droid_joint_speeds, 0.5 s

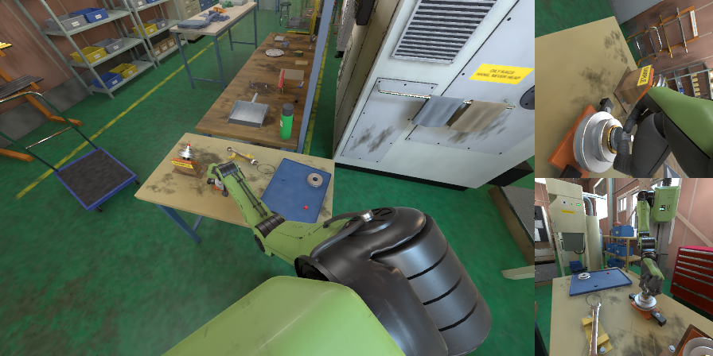R joints 26 -5 66 -46 -51, 666 -130 928, 33 -40 -86, 76 65 0, 5, tips 16 32 107, 18 60 109, 6 44 64, -10 42 56. Torso joints 868. Base. Head -32 54. Camera 111 -38 1614, 50 -32 -80, -53 -85 0

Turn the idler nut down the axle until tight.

[0.15, 0.03, -0.14, -0.22, 0.62, 1.00, 0.000, 0.000, 0.000, 0.000, 0.000, 0.000, 0.000, 0.002, -0.003, 0.000, 0.002, -0.001, 0.000, 0.000, 0.000, 0.000, 0.00, 0.00]
